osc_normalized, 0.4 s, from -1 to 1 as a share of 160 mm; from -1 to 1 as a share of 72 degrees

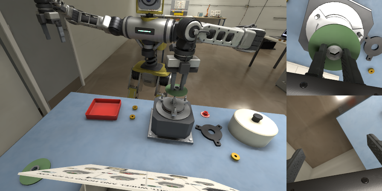R 350 -420 331, 0 0 -100, 7 100 0, 110. L 393 260 225, 0 0 -100, -41 91 0, 27. Base. Camera 870 303 498, -76 -30 -57, -38 92 2

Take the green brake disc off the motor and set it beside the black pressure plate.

[0.000, 0.000, 0.000, 0.000, 0.000, 0.000, -1.00, 0.090, 0.149, -0.002, 0.000, 0.000, -0.010, 0.71, 0.000, 0.000, 0.000]
